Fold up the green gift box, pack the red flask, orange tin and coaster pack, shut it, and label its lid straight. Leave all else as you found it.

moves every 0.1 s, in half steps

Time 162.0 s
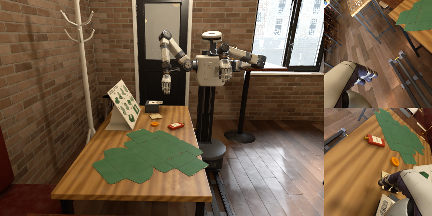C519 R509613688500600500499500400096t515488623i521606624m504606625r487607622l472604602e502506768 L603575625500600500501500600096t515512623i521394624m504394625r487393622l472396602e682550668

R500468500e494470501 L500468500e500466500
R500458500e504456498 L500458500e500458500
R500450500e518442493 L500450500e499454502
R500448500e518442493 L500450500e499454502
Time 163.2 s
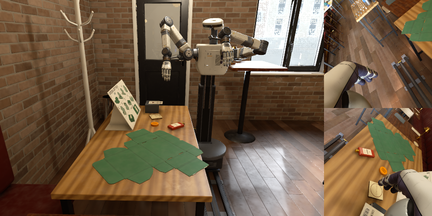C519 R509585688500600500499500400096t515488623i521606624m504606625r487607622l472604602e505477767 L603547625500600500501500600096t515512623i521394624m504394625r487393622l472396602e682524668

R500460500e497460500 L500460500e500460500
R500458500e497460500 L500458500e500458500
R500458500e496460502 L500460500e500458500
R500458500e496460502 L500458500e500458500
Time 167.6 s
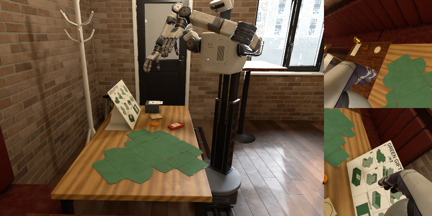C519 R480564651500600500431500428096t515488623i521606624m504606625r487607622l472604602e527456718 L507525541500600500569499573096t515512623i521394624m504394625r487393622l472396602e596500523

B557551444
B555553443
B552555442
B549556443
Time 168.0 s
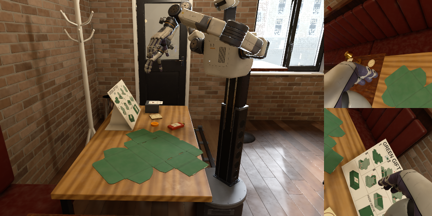C519 R484564640500600500420500440096t515488623i521606624m504606625r487607622l472604602e541456698 L491525527500600500580500560096t515512623i521394624m504394625r487393622l472396602e576500494

B546557444
B542558446
B539559446
B536559446
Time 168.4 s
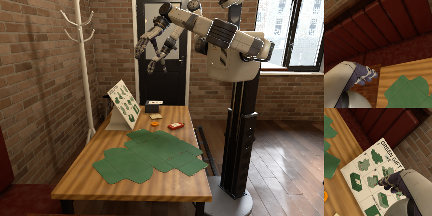C519 R490564629500600500411500454096t515488623i521606624m504606625r487607622l472604602e555456677 L479525517500600500589500546096t515512623i521394624m504394625r487393622l472396602e556500470

B532558447
B528557449
B525555451
B522553452
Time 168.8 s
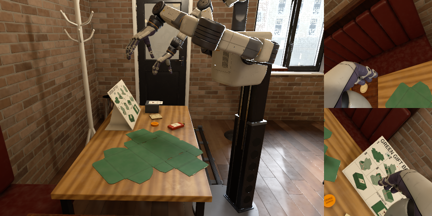C519 R500564619500600500405500468096t515488623i521606624m504606625r487607622l472604602e571456656 L472525510500600500595500532096t515512623i521394624m504394625r487393622l472396602e540500452

B519551454
B516548457
B513545458
B511542460
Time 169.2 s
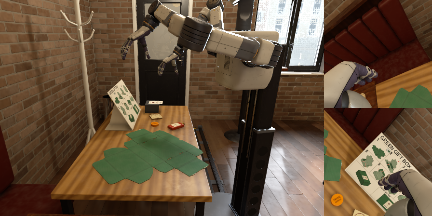C519 R509564612500600500402500481096t515488623i521606624m504606625r487607622l472604602e585456638 L467525507500600500598500519096t515512623i521394624m504394625r487393622l472396602e526500440

B509540463
B507537466
B506533468
B504529471
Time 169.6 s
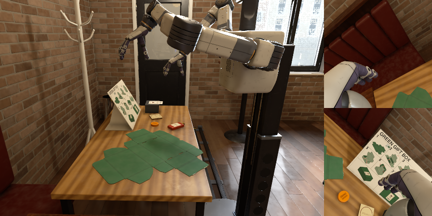C519 R518564605500600500400500491096t515488623i521606624m504606625r487607622l472604602e596456624 L466525505500600500600500509096t515512623i521394624m504394625r487393622l472396602e517500432

B502527474
B502524477
B502520479
B501517483
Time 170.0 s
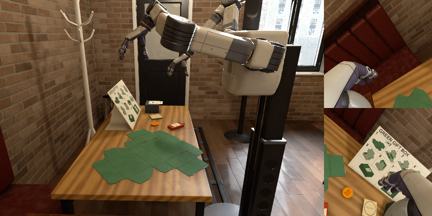C519 R525564602500600500400500498096t515488623i521606624m504606625r487607622l472604602e604456614 L466525506500600500600500502096t515512623i521394624m504394625r487393622l472396602e511500429

B501514486
B500511489
B500507491
B500504495
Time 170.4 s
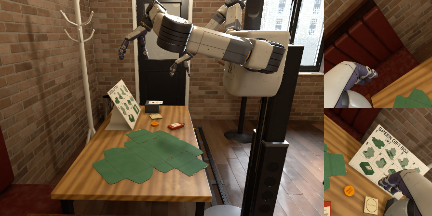C519 R528564600500600500400500501096t515488623i521606624m504606625r487607622l472604602e608456609 L466525506500600500600500499096t515512623i521394624m504394625r487393622l472396602e508500427

hold
hold
hold
hold
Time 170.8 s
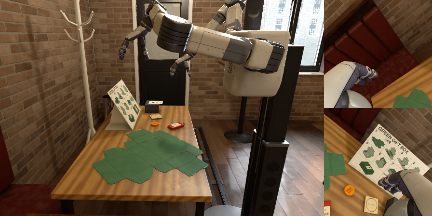C519 R528564600500600500400500501096t515488623i521606624m504606625r487607622l472604602e608456609 L466525506500600500600500499096t515512623i521394624m504394625r487393622l472396602e508500427

R500500500
hold
hold
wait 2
Lt505497501i500497499m500499500
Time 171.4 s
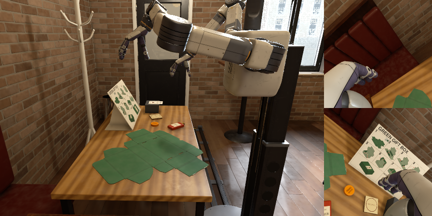C519 R528564600500600500400500501096t515488623i521606624m504606625r487607622l472604602e608456609 L466525506500600500600500499096t515512623i521394624m504394625r487393622l472396602e508500427

Lt534476501i501487494m500492499r500497499
Lt557446489i503478488m500478495r499488496l498496497
Lt553420469i505469477m500465486r497476488l494493495
Lt515412454i504475479m500468484r496473484l491487489
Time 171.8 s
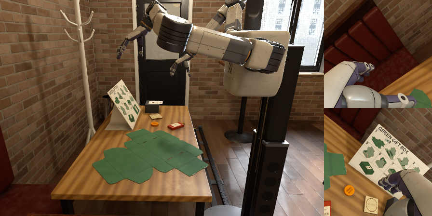C519 R528564600500600500400500501096t515488623i521606624m504606625r487607622l472604602e608456609 L466525506500600500600500499076t573463613i524373613m504371620r486380617l470394601e508500427

Lt485434462i503484485m500480487r497481487l490484486
Li501493493m501490491r498488490l494489489
Lt485487494i501496496m501493493r499491491l497494493
Lt493496498i501497496l499497496
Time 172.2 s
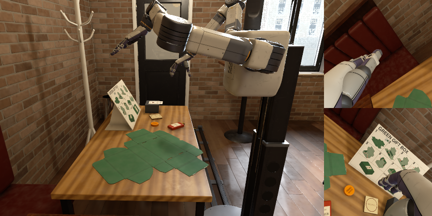C519 R528564600500600500400500501096t515488623i521606624m504606625r487607622l472604602e608456609 L466525506500600500600500499029t559398576i526359600m505349605r483358601l462382591e508500427

Rt505503501i500503499 Lt496498499i501497496m500498497l498496495
Rt534524502i501513494m500508499r500503499 Li500496495m500499498
Rt557554489i503522488m500522494r499512496l498504497 Li500497497m500500499l499496495
Rt553580469i505532477m500535486r497525488l494507495 Li500498497
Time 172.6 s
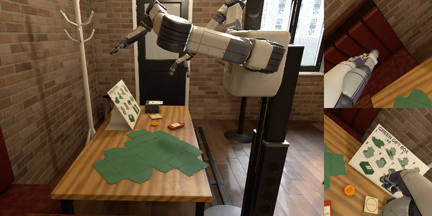C519 R528564600500600500400500501091t549510624i522617619m504616624r487611620l472605602e608456609 L466525506500600500600500499030t555396575i527356597m505346601r483355597l460380589e508500427

Rt515588454i504524481m500532484r496528484l491513489 Li500498497
Rt485566461m501521486r497519486l490516486 Li500500499
Ri501504495m501512489r498510491l494511489 Li500501501
Rt485513493i501503496m500507493r499507493l497506493
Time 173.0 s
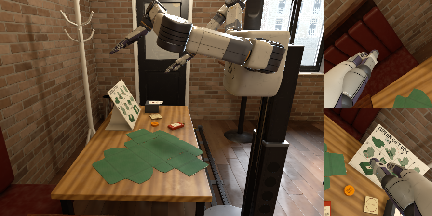C519 R528564600500600500400500501031t562599577i526641601m505649606r483639604l462618591e608456609 L466525506500600500600500499030t555396575i527356596m505347602r483355597l461379588e508500427

Rt493504498i501503496m500504496r499506494l499503496
Rl498505494
Rt498501500i500501499l499504495 L502504501
Rr500501499 L502510504500504500500
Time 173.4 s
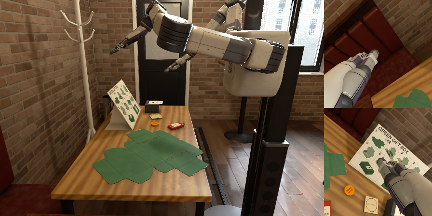C519 R528564600500600500400500501030t556603575i527644597m504653602r483644598l461621588e608456609 L466525506500600500600500499030t555396575i527357597m505347602r483355597l461379588e508500427

Rl499502497 L502518507500506497500e495520504
Rt500500499 L504526508500508497500e493530502
L506534512500508497500e493536502
L508538513500510497500e493542502
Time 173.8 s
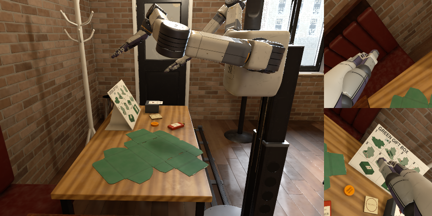C519 R528564600500600500400500501029t555604574i527644597m504653602r482645597l460620588e608456609 L467531508502600500600498494030t555396575i527357597m505347602r483355597l461379588e507505428

L511544516501514496500e493550502
L515550516502516497500e494558505
L519556519502516497500e494570505
L520560520504516495500e498574506
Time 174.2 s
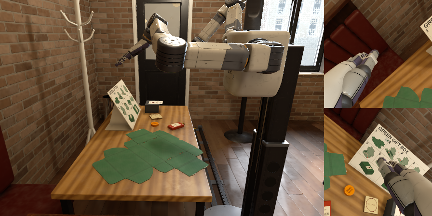C519 R528564600500600500400500501030t556604574i527644597m504653602r482645597l460621588e608456608 L470541511504600500598496483030t555396575i527357597m505347602r483355597l461379588e506518428

L522562521504518495500e502582507
L525564521505518496500e507586508
L529564519505518496500e512590507
Rl500502497 L533566517508516496500e520596507
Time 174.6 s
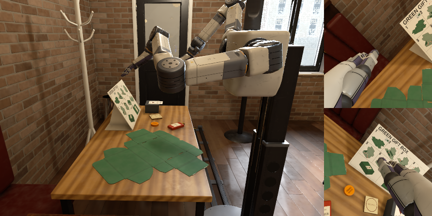C519 R528564600500600500400500501030t556604574i527644597m504653602r482645597l460621588e608456609 L475554516508600503595493470030t555396575i527357597m505347602r483355597l461379588e507536430

L534564515510516497500e527600507
L535564513510516497500e534602508
L536564512510514497500e543604509
L537562507512510497500e551602508
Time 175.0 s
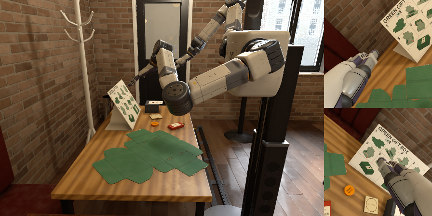C519 R528564600500600500400500501030t556604574i527644597m504653602r482645597l461620588e608456609 L483568519511599509591494459030t555396575i527357597m505347602r483355597l461379588e514557432

L536560502511508498500e560600507
L538560496511506498500e570600507
L537558490511504498500e578594508
L538558486508500499500e586588509
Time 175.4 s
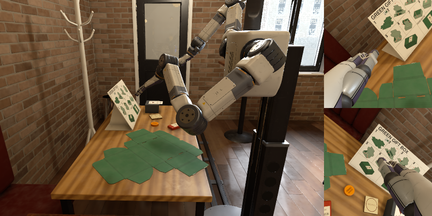C519 R528564600500600500400500501030t556604574i527644597m504653602r482645597l461620588e608456608 L490580519513598517589496455030t555396575i527357597m505347602r483355597l461379588e529578433

L537556480508498499500e591580508
L536556475507496498500e598574508
L537558467504494498500e604566507
L539558461501490498500e607556507
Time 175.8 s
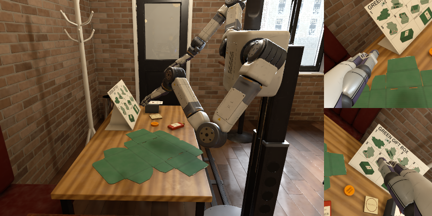C519 R528564600500600500400500501030t556604574i527644597m504653602r482645597l461620588e608456609 L498592514513597522590498457030t555396575i527357597m505347602r483355597l461379588e549594435

L541558455500488497500e610550506
L541556451497488498500e608540508
L542556447494488495500e610530506
L544554443491488496500e607520507
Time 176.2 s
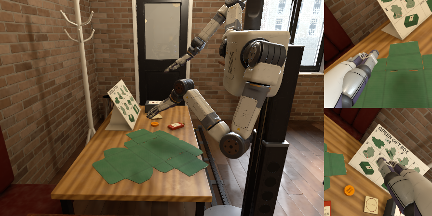C519 R528564600500600500400500501030t556604574i527644597m504653602r482645597l461621588e608456609 L507604503513597522594495465030t555396575i527357597m505347602r483355597l461379588e573603436

L547550443491488496500e605514506
L550550440489488494500e602508506
L551546438488490493500e595500506
L552542439486490492500e590494507
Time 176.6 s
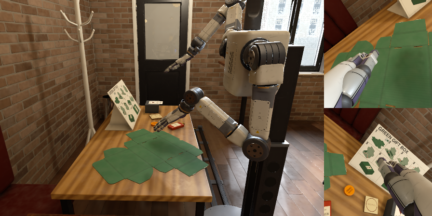C519 R528564600500600500400500501030t556604574i527644597m504653602r482645597l461621588e608456609 L517614491515597516596489474030t555396575i527357597m505347602r483355597l461379588e595604437

L551538441485490494500e584490505
L549534444485492494500e576488504
L548528448485492494500e566486504
L546524452486494492500e561484505
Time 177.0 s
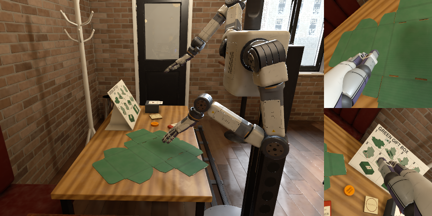C519 R528564600500600500400500501030t556604574i527644597m504653602r482645597l461621588e608456609 L528622478519598507597482482030t555396575i527357597m505347602r483355597l461379588e611602438

L542520457488494493500e552484504
L536516462488496493500e545484503
L531514468489496494500e536486502
L526510475491498496500e529488501
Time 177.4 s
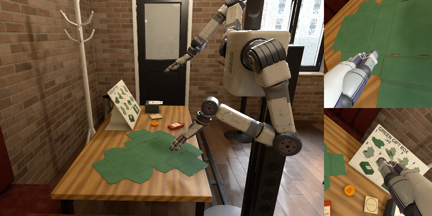C519 R528564600500600500400500501030t556604574i527644597m504653602r482645597l461621588e608456609 L537625470524597500596476487030t555396575i527357597m505347602r483355597l461379588e621598439

L521506481495498496500e522492501
L512504487497498498500e513494502
L506502492
L501500498498500499500
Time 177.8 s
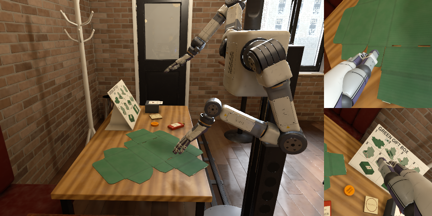C519 R528564600500600500400500501030t556604574i527644597m504653602r482645597l461621588e608456609 L540626466525597498596474489030t555396575i527357597m505347602r483355597l461379588e625597439

L500500500
hold
hold
hold
R497502500
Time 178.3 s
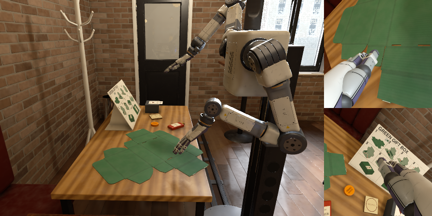C519 R528564600500600500400500501030t556604574i527644597m504653602r482645597l461621588e608456609 L540626466526597497596474489030t555396575i527357597m505347602r483355597l461379588e625597439

R496504502502498501500
R493506502503496500500l500499500
R490510503503494500500
R485512504504494501500
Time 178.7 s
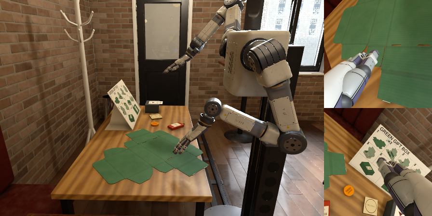C519 R526566601500600502400500498030t556604574i527644597m504653602r482645597l461619590e607458611 L540626466526597497596474489030t555396575i527357597m505347602r483355597l461379588e625597439

R480514503506492502500l499504495
R479516505507490500500e491534536
R476520505507490500500l499504495
R472524504509490502500
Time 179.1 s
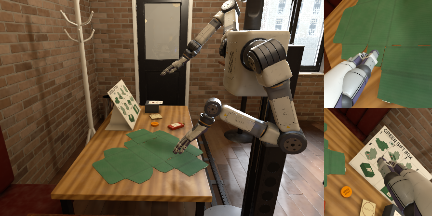C519 R521569602499600507400500491030t556604574i527644597m504653602r482645597l461620588e605465618 L540626466526597497596474489030t555396575i527357597m505347602r483355597l461379588e625597439

R466526505509488502500e484556545
R463526503510488503500
R460528500509488504500e481568546
R458530499509486504500e478574543
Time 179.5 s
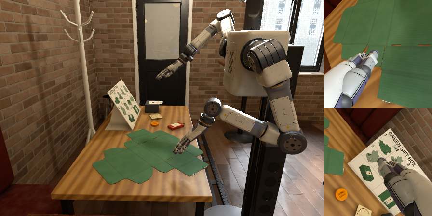C519 R513575602496599513402499482030t556604574i527644597m504653602r482645597l461620588e600477628 L540626466526597497596474489030t555396575i527357597m505347602r483355597l461379588e625597439

R456532499510488503500e478580543
R454532498512490504500e473590540
R452534494512490504500e471596536
R452536494512490504500e473602530
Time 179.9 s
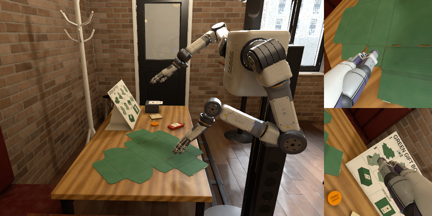C519 R503582602493598521403498474030t556604574i527644597m504653602r482645597l461620588e595496636 L540626466526597497596474489030t555396575i527357597m505347602r483355597l461379588e625597439

R452536492510492503500e469606522
R451538489510494503500e466610515
R455540487509494502500
R457542483508496499500
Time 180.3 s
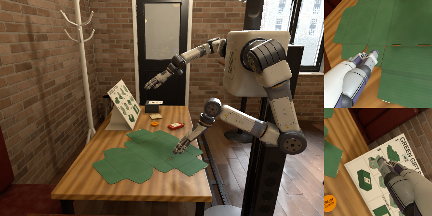C519 R493590600491596527405499469030t556604574i527644597m504653602r482645597l461621588e588519639 L540626466526597497596474489030t555396575i527357597m505347602r483355597l461379588e625597439

R460542480507498498500
R465544477505498496500
R466542475505498496500e470610470
R468542469504500495500e468616459
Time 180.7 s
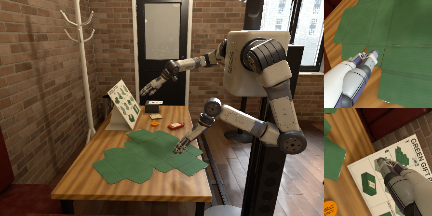C519 R486600595493595531405504469030t556604574i527644597m504653602r482645597l461621588e581543635 L540626466526597497596474489030t555396575i527357597m505347602r483355597l461379588e625597439

R469540465502500494500e470612450
R469536462499500494500e470604443
R470534460496502495500e470600436
R470532460496504495500e472594430
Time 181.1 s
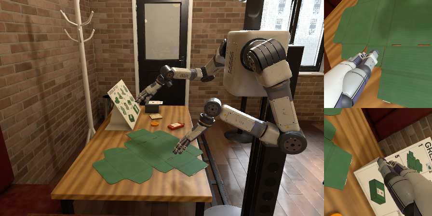C519 R480607587498596529405508470030t556604574i527644597m504653602r482645597l461621588e575566624 L540626466526597497596474489030t555396575i527357597m505347602r483355597l461379588e625597439

R469528457495506496500e471586424
R471526456494506498500e472576420
R474526454494506495500e475568417
R479524455492506494500e476560415
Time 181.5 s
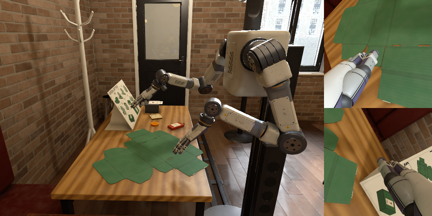C519 R474613577503597525404510473030t556604574i527644597m504653602r482645597l461621588e569583607 L540626466526597497596474489030t555396575i527357597m505347602r483355597l461379588e625597439

R483526453492504494500e479554415
R487526450493504492500e482546417
R490526450492504491500e482538417
R494524451493504490500e484530421
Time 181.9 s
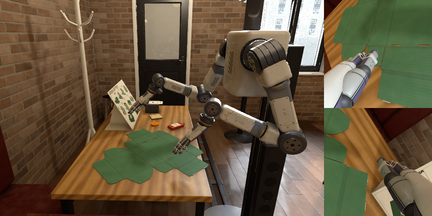C519 R472619567510598518404514476030t556604574i527644597m504653602r483645597l460621588e565593589 L540626466526597497596474489030t555396575i527357597m505347602r483355597l461379588e625597439

R500524450493502490500e486524425
R500522450493502490500e488520429
R501520451493500490500e490516433
R503516455493500490500e491512438
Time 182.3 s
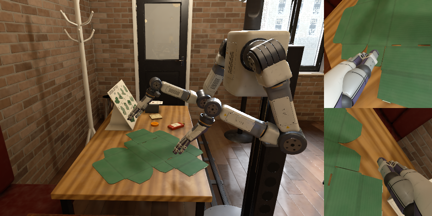C519 R472623556518598513405520475030t556604574i527644597m504653602r483645597l460621588e562597574 L540626466526597497596474489030t555396575i527357597m505347602r483355597l461379588e625597439

R505514459492500491500e494508448
R505512464493500492500e496506455
R504510468495498494500l500499500e494504461
R503508475496498495500e495502469
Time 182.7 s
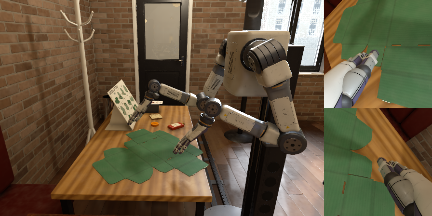C519 R474626549523597508407524474030t556604574i527644597m504653602r483645597l461620589e561598563 L540626466526597497596474489030t555396575i527357597m505347602r483355597l461379588e625597439

R504506481498500496500e498500476
R502502487498500496500l499504495e497500483
R502502494
hold
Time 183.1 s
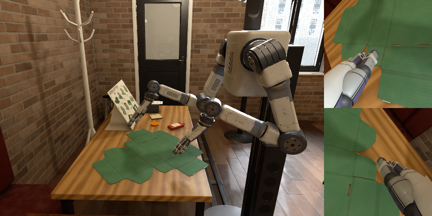C519 R474626546525597507407526474030t556604574i527644597m504653602r483645597l461620589e560599560 L540626466526597497596474489030t555396575i527357597m505347602r483355597l461379588e625597439

hold
hold
R500540500e510502530 L500540500e498498456
R503582500e519500559 L498582499e490494413
R505602504e519496569 L498602499e487492416
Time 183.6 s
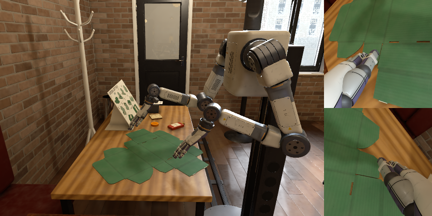C519 R474634546525596507407526473030t556604574i527644597m504653602r483645597l460621588e562599566 L540634466526597497596474489030t555396575i527357597m505347602r483355597l461379588e624597430

R503594502e513494550 L498594499e495494456
R503562502e508498523 L500560500
R502524501499502502500e505500506
hold
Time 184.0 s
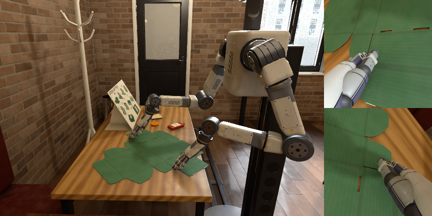C519 R475648547525597507407526474030t556604574i527644597m504653602r483645597l460621588e564598572 L539648466526596497596474489030t555396575i527357597m505347602r483355597l461379588e623596425

hold
L501500498
R500504500 L500504500
R500508500 L500510500
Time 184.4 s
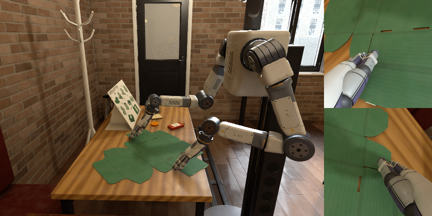C519 R475648547525597507407526474030t556604574i527644597m504653602r483645597l460621588e564598572 L540648466526597497596474489030t555396575i527357597m505347602r483355597l461379588e623596425

R500512500 L500512500
R500512500 L500512500
R500512500 L500512500
R500512500 L500512500
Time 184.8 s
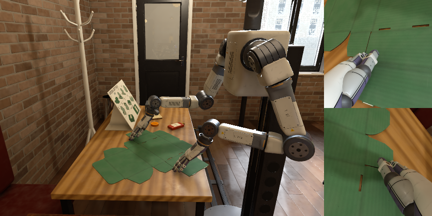C519 R475650547525597507407526474030t556604574i527644597m504654601r483645597l460621588e564598572 L540650466526597497596474489030t555396575i527357597m505346601r483355597l461379588e623596425

R500500500 L500500500m500501501
Lm500501502
hold
hold
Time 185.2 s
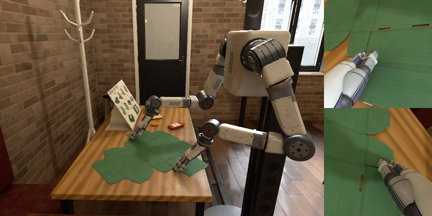C519 R475650547524597507407525474030t556604574i527644597m505654601r483645597l460621588e564598572 L540650466525597497596474489030t555396575i527357597m504346602r483355597l461379588e623596425

Rm500499501
Rl500499500
hold
R500502500
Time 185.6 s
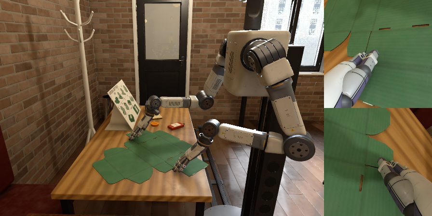C519 R475650547525597507407525474030t556604574i527644597m505654601r483645597l461619590e564598572 L540650466525597497596474489030t555396575i527357597m505346602r483355597l461379588e623596425

R501504498m500499502l499504495 L500504500
R507504498 L500504497500502500500m499500500
R511504496 L502504494
R520504493501498498500m500499500 L501502486
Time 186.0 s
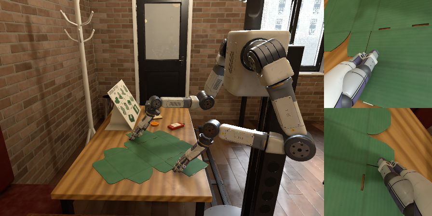C519 R476650546524597507407525474030t556604574i527644597m504655601r483645597l460620589e565598572 L540650466525597497596475488030t555396575i527357597m504346601r483355597l461379588e624595424

R530502487m500498502 L502502474500502497500
R537502483500498497500m501499501 L503500462500504497500
R540502483500496497500m502496504 L504500454
R545502483m503496505 L504502448500504500500
